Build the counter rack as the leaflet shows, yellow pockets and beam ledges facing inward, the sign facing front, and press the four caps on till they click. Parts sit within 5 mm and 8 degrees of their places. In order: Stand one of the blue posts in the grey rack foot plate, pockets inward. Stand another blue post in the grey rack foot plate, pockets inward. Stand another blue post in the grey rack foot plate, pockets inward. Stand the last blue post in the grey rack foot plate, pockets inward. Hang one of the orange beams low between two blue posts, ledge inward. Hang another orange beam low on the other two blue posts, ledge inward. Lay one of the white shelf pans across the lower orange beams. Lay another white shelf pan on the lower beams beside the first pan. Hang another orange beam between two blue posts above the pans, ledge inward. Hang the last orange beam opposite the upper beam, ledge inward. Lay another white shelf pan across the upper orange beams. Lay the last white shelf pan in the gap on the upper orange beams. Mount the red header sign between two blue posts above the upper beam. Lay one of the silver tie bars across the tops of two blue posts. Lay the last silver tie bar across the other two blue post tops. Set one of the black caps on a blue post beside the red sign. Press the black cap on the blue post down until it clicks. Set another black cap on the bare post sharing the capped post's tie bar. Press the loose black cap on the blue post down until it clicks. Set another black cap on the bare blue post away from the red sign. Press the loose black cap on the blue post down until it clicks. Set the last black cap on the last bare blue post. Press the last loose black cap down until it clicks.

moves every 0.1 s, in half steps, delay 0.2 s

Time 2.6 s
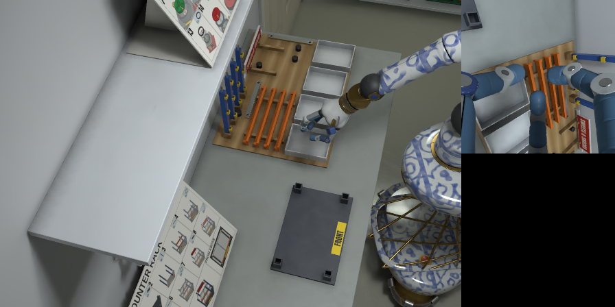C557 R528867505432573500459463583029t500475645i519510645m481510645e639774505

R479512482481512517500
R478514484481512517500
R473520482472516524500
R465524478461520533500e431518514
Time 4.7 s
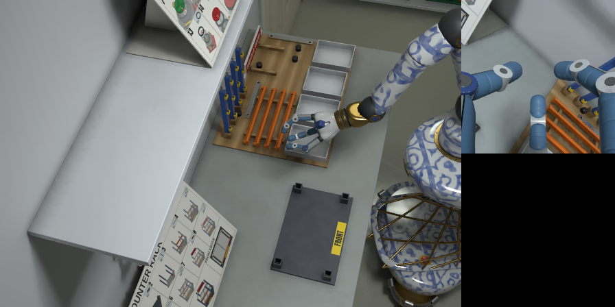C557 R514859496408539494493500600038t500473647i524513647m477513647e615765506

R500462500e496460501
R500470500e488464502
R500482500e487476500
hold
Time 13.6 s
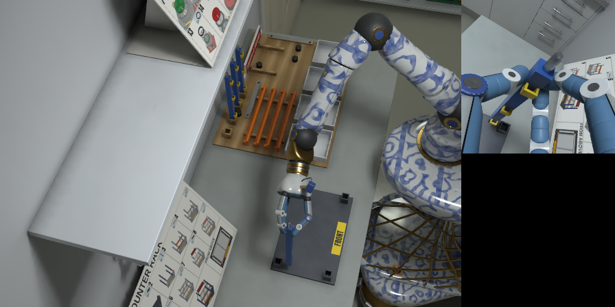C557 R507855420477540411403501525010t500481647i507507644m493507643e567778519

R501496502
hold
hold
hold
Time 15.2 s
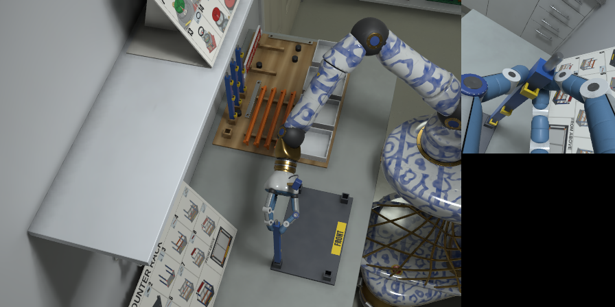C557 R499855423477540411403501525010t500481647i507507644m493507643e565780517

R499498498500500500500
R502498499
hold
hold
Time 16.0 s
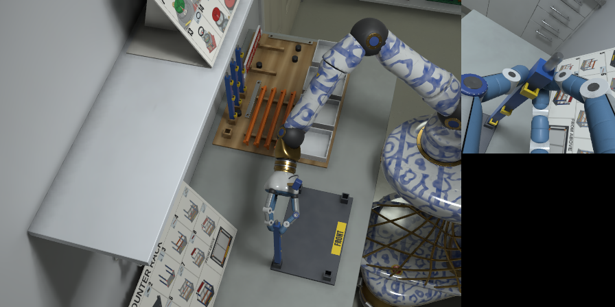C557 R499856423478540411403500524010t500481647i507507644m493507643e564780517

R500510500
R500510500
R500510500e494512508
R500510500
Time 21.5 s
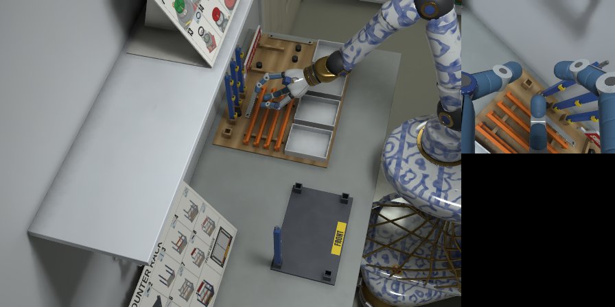C557 R496851532412548500500499600038t500473646i524513646m477514647e600756521

R453528578501536510500
R446528551501522508500
R447526529501510504500
R450520515
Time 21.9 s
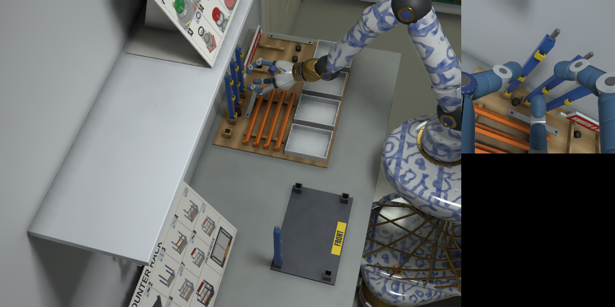C557 R488857552412541525527499596038t500473646i524513646m477514647e589763525

R466512505
R485506501
hold
hold
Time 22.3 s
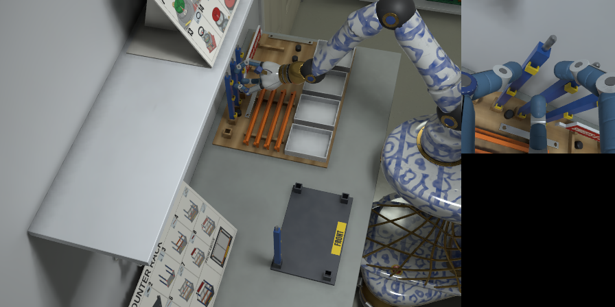C557 R479861555413541527530499595038t500473646i524513646m477514647e581769528

hold
R497500499
R486504503
R477508506
R472512510
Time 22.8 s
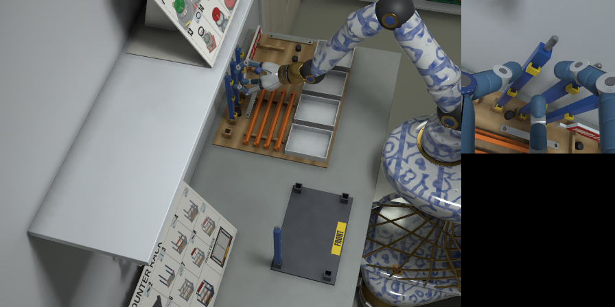C557 R478861555413540527530499596038t500473646i524513646m477514647e581770528

R474512509
R475510509
R479510507t500502500i498499500m502499500
R487506505t500505500i496498500m504497500
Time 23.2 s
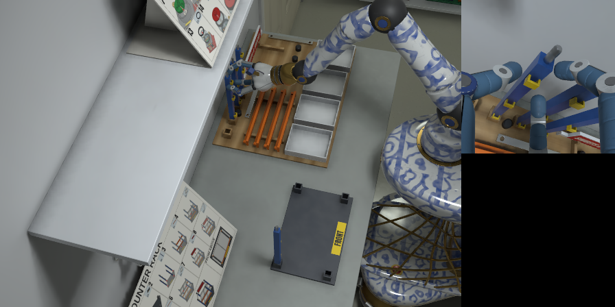C557 R472864557413540527529499596038t500473646i524513646m477514647e577774529

R492502503i496498500
Rt500505500i496498500m504497500
Rt500505500i496498500m504498500
Rt500505500i496498500m504498500
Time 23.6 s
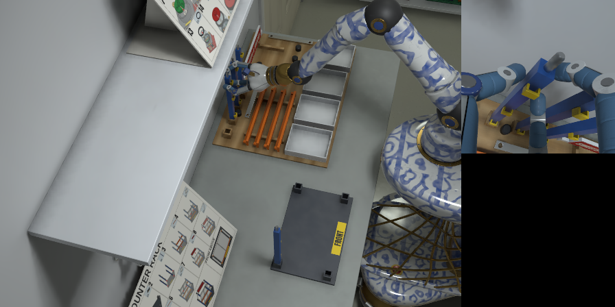C557 R470865558413540527530499596030t500478646i520511646m480511647e575776530

Rt500502500i496498500m505498500
Rt500503499i496497498m504497498
Rt500512494i487491492m513492492
Rt500519490i478487486m521487486
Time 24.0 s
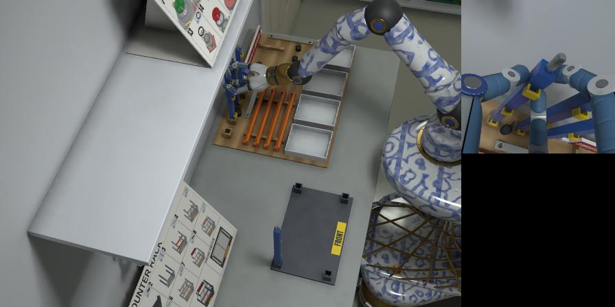C557 R470865558413540527530499596022t500481647i517510647m484510647e575776530

Rt500522488i478486484m521486485
R500496500t500522488i484485488m514486490
R502482499t500523487i490485491m510485491
R502466499t500522488i491485492
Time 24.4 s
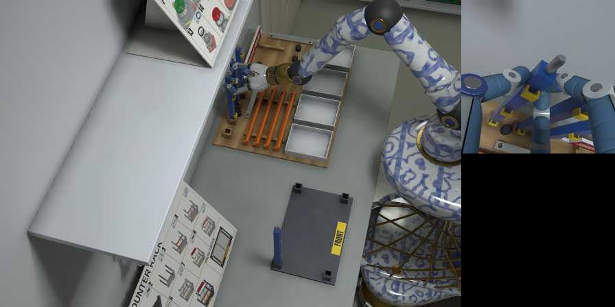C557 R470865558413540527529499596010t500482646i506509642m494508642e575776530

R502458499t500521489i492484492m509484491
R504458499
R518458492500502500500
R536458483498506501500t500522488i493484492m507483492
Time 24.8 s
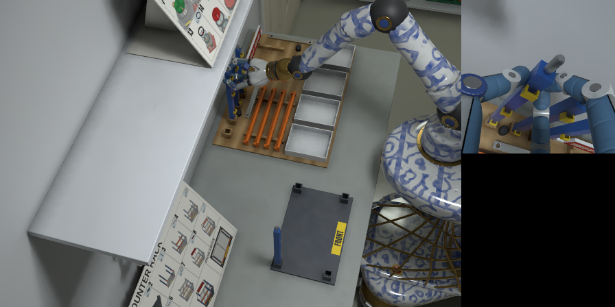C557 R470859558413540527530499596010t500482646i506508642m494508642e577773528

R548456462496516501500
R556456442492528501500
R557460421489538504500t500523487i494484492m505483492
R554464407487540506500
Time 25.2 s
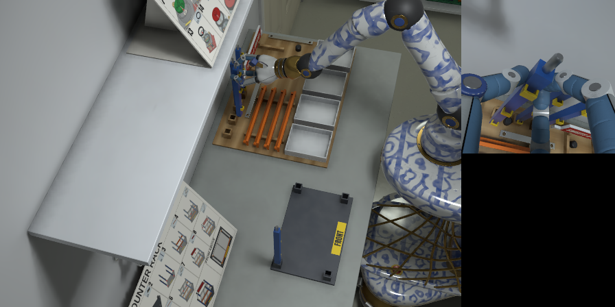C557 R478849552415541534537502593009t500481646i507507642m494507643e584764521

R549470398488540508500i495484493m504483493
R544476396489544510500
R541482393491550505500t500524486i496483493m503482493
R537488394491554499500
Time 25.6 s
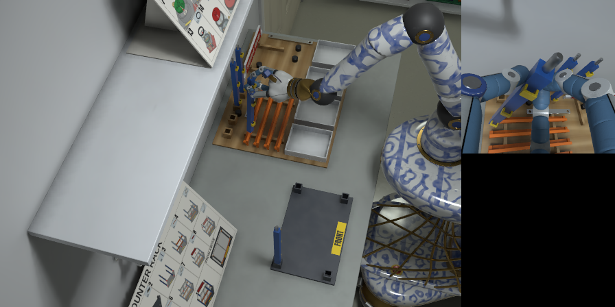C557 R490841533425540553562512578009t500481646i507507643m494507643e590756501

R533496400493558492500i497483494m502482494
R530502409495560487500
R527508414499560484500
R529514418500560483500
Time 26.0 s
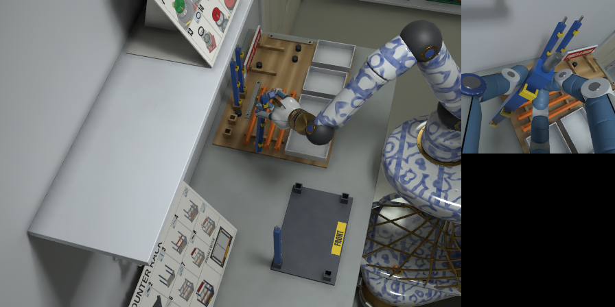C557 R498839512452544576587515547009t500481646i507506643m494507643e587757489

R531522426503560484500
R531530432506560485500
R530542441509554489500t500526485i498484494m501483494
R530550453509546490500e446586449
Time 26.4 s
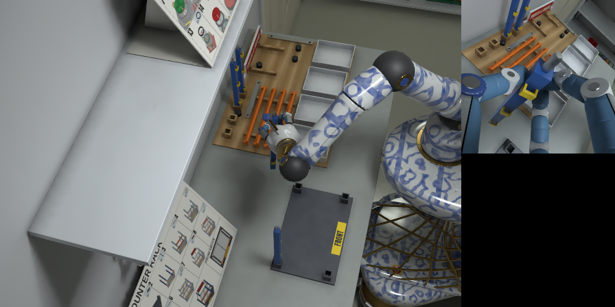C557 R505841498488546588599505511009t500480646i507506643m494506643e572769478

R526548470506530494500e472560457
R520540485503512497500e489530474
R511522496
hold
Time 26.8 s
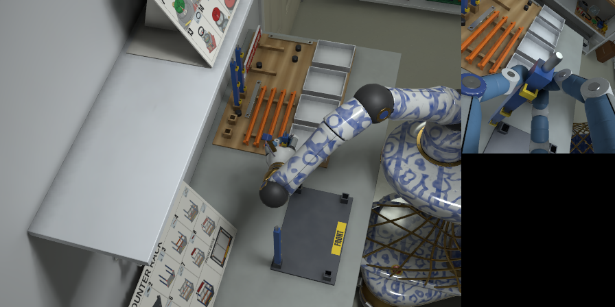C557 R512851487521541589598499478009t500481646i507506643m494506643e561786468

R500500500
hold
R504500499
R518500496501500502500
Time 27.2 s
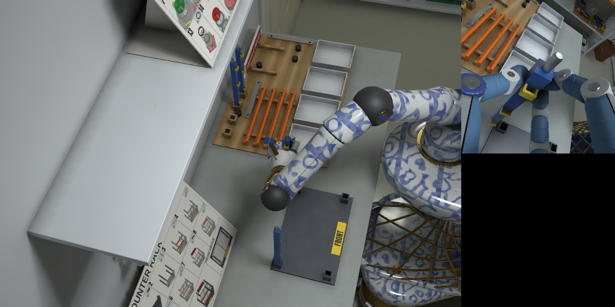C557 R513854487522540589597498477009t500481646i507506643m494506643e560787467

R533502491501500504500
R542504487501500504500
R540504488
R525500493501502502500
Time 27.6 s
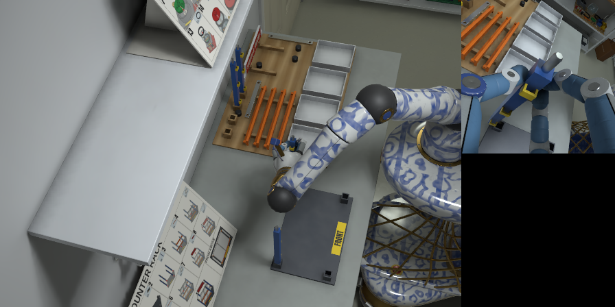C557 R518854485521540589597500477009t500481646i507506643m494506643e562785467

hold
hold
hold
R500500500
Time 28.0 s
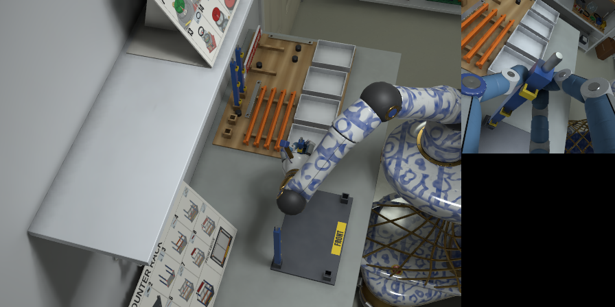C557 R523854484521540589597502477009t500481646i507506643m494506643e564782466

R500504500
R500508500
R502508499
R502508499
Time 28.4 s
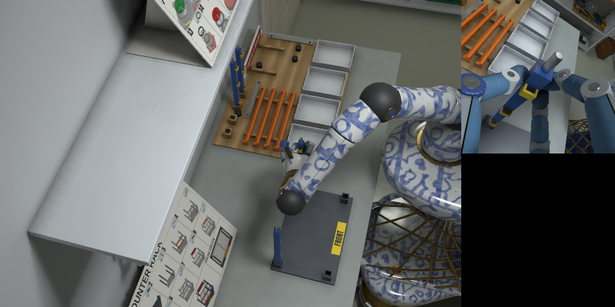C557 R523855484521540589597501476009t500481646i507506643m494506643e564783466

R500510500
R500510500
R500510500
R500510500
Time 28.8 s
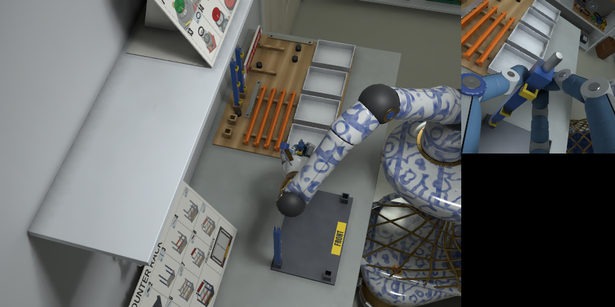C557 R523857484521540589597501477009t500481646i507506643m494506643e563784466

R500510500
R501510502
R501510502
R500510500
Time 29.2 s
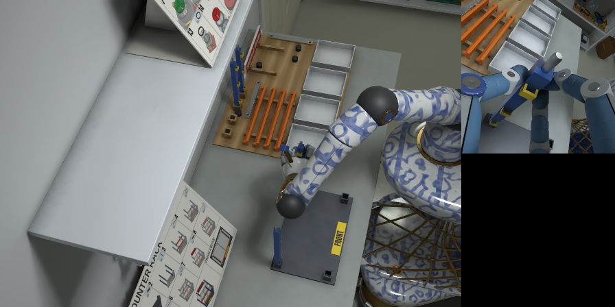C557 R523860484521540589597501477009t500481646i507506643m494506643e562785465

R500510500
R500510500
R500510500
R500510500
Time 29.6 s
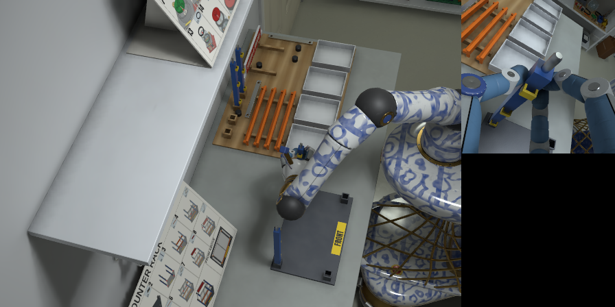C557 R523862484521540589597501476009t500481646i507506643m494506643e562786465

R502510499
R502508499
R500506500
R500498500
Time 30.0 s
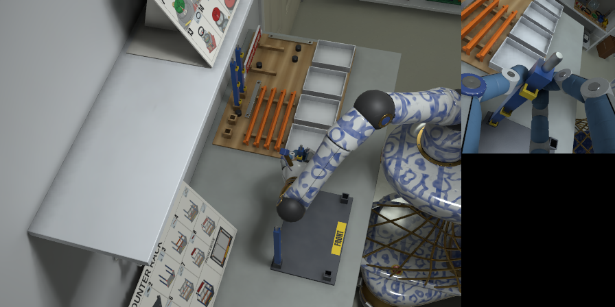C557 R523864484521540589597502476009t500481646i507506643m494506643e561788465

hold
hold
hold
hold
hold
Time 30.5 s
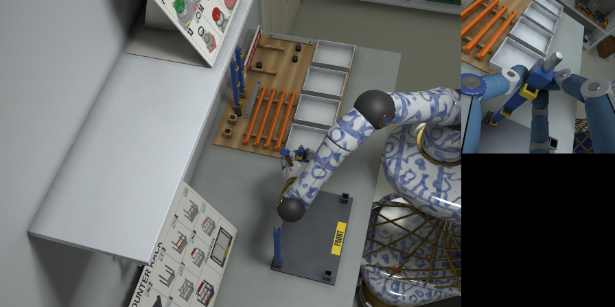C557 R523864484521540589597502477010t500480646i507506643m493506643e561787465

R500500500t500517492i497494497m503493497
Rt500503499i500498500m500498500
Rt500499500i501500500m499500500
Rt500498500i502500500m498500500
Rt500499500i502500500m498501500
Rt500498499i503500500m497501500
Rt500495499i509504501m491504501
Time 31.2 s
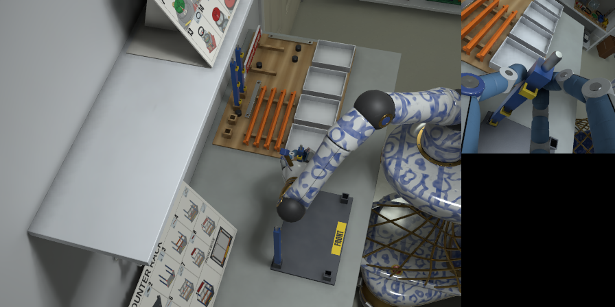C557 R523864484521540589597502477013t500478647i508508643m493507643e561788465

Rt500495499i512505502m490504502
Rt500498500i510504503m491503503
Rt500501500m494502502
R498496494t500502500m496501501
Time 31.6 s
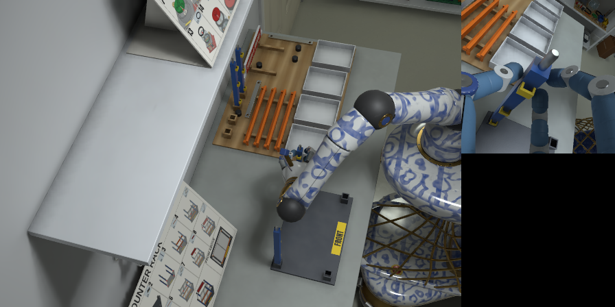C557 R523864484521540589597501477026t500473646i515511644m485511644e561788465

R495486479
R492468465
R491442463500498500500
R490420476498490501500t500499500i503501500m498501500
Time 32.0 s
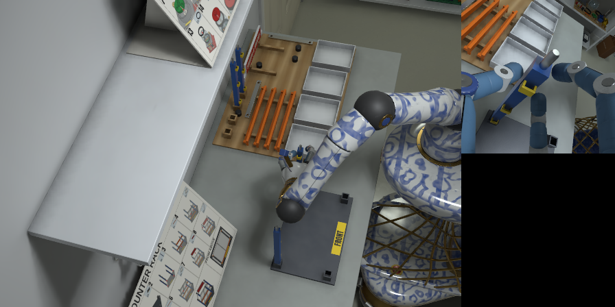C557 R522863482521540589597502476033t500474646i521512646m479512646e561788464

R485410505497470503500
R480416541496452506500i502501500
R478436576499442509500
R473458600502436512500
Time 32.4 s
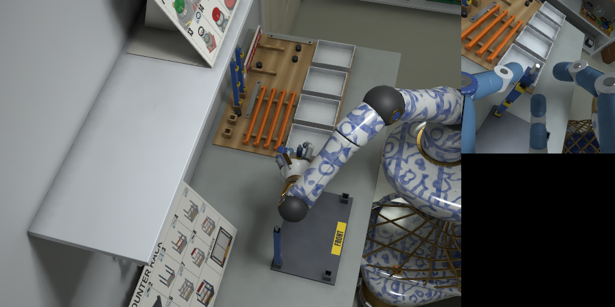C557 R520850477515541590598502483035t500474646i522513646m478513646e567779464

R474480613506432513500
R479498617508432512500
R482512619509436507500
R484522618507442502500
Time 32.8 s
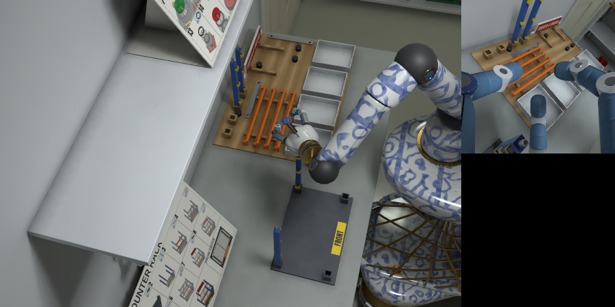C557 R512838498466540585594509533037t500474646i523513646m477513646e585760478

R484530618505450496500
R484534618504458492500
R481534617502462489500
R477534618502464489500
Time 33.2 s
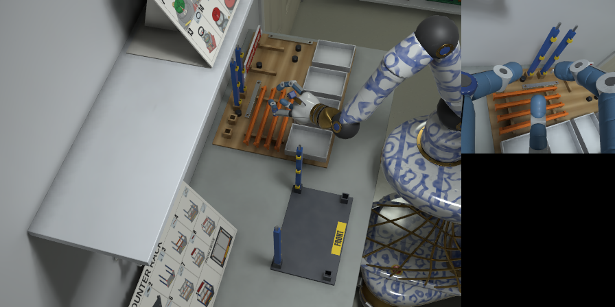C557 R507842522433534565571508569037t500473646i523514646m477513646e595753490

R476534619503466490500
R468536615502466493500
R460538609502466495500
R451540597501470497500
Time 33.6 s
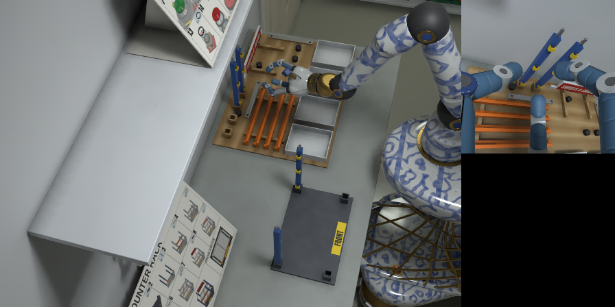C557 R502849546420539546551502586037t500473646i523514646m477513646e592755503

R447538572500480500500
R446532544501488502500
R448524527
R459518516
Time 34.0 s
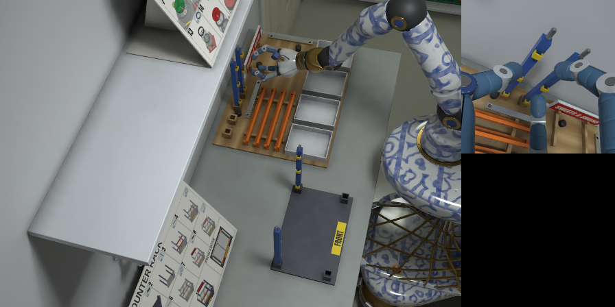C557 R492857565414541530532499595037t500473646i523514646m477513646e584764521

R479510507
R494504502500500500500
hold
hold
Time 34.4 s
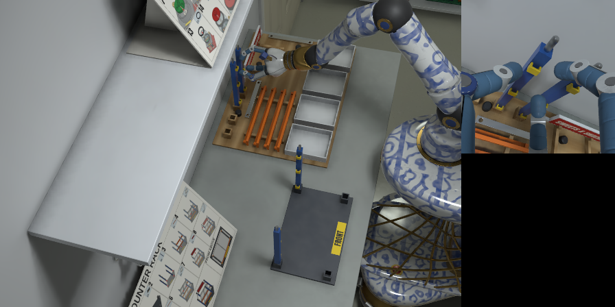C557 R483861569413540528530499595037t500473646i523514646m477513646e579770525

hold
R489504504
R476508510
R472510512
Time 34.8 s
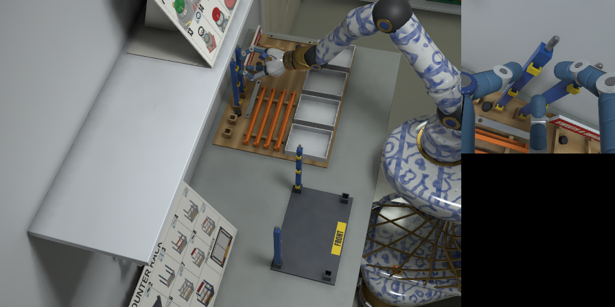C557 R483861569413540528530499595037t500473646i523514646m477513646e579770525

R474512509
R475510509
R479510507t500502500i498499500m501499500
R487504505t500504500i496498500m503498500
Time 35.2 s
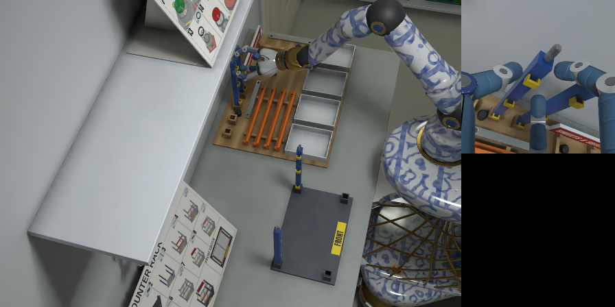C557 R477864571413540527530499596037t500473646i523514646m477513646e575774527

R494502502
Rt500504500i496498500m503498500
Rt500504500i496498500m503498500
Rt500504500i496498500m503498500
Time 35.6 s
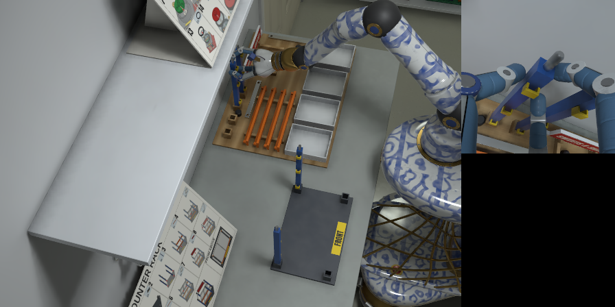C557 R474865572413540527530499595031t500477646i520512646m480512646e574776528

Rt500504500i496497500m504498500
Rt500499500i500499500
Rt500501500i499499500m500499500
Rt500509496i489493494m509494495
Rt500517492i480488488m518489489
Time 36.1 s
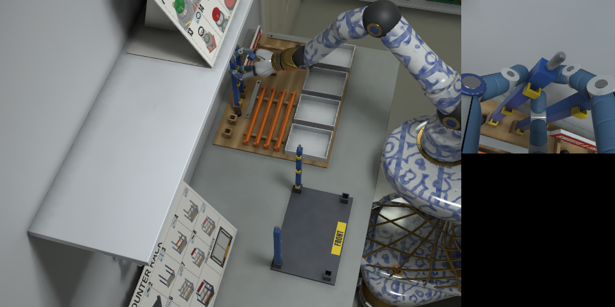C557 R475865572413540527530499595024t500480647i517510647m484510646e574776528

R500496500t500522488i476485483m524486483
R500482500i484486488m517487488
R500466500t500523488i490486492m511487492
R504456499m510486492
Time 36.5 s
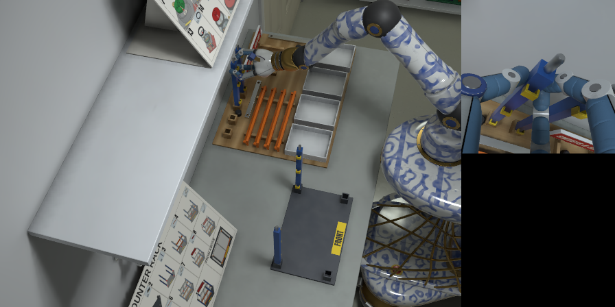C557 R474864572413540527530499595010t500482646i505508642m493508642e574776528

R508454497t500522488i491485491m510485491
R522456490500498500500
R539458478499494498500i491484491m509484491
R549456453500482494500
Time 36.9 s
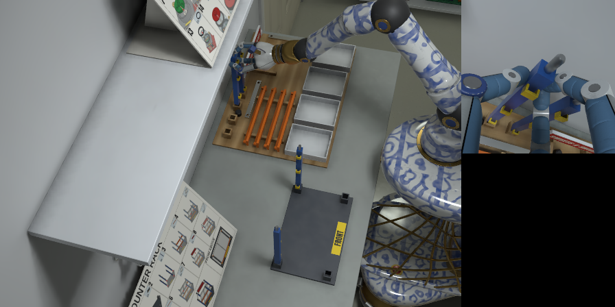C557 R475857572413540527530499595009t500482646i506508643m494508642e578772526

R553458428500468489500i492484491m508484491
R546464408500460489500e564458484
R535472395500458489500i493484492m507483492
R526482385500458489500
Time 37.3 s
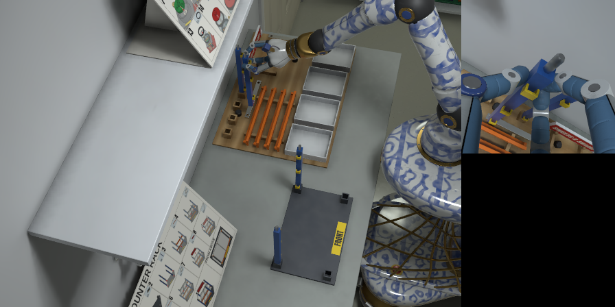C557 R486846560411545513514498599009t500482646i506508643m494508642e591762524

R523486384499456490500t500523487i494483492m506483492
R519490383497456492500
R514494383498456494500i495483493m505483492
R514494381498454494500
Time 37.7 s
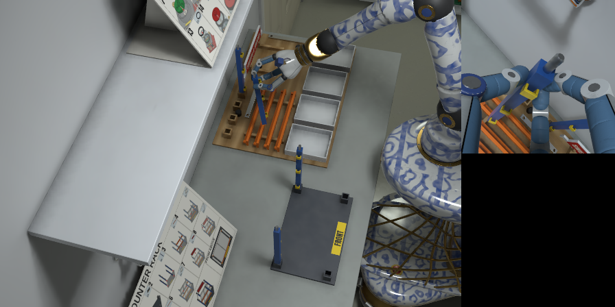C557 R492842534415550486483497598009t500481646i506507643m493507642e600756519

R516496380498454494500i496483494m504483493
R517498380497456497500
R521498383496456499500t500525486i497483494m503483493
R525496383496458501500
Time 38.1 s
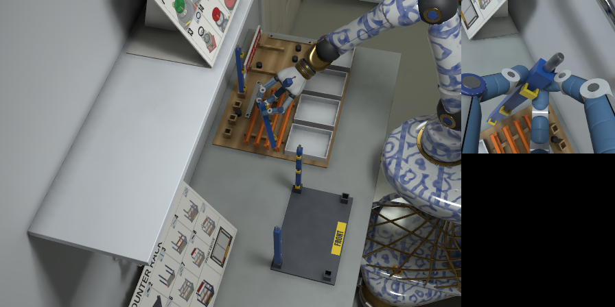C557 R495841512424553463456499590009t500481646i506507643m493507643e601754515

R531496383494462502500i498483494
R538494383494464502500
R542496388494466502500
R547496391494470502500
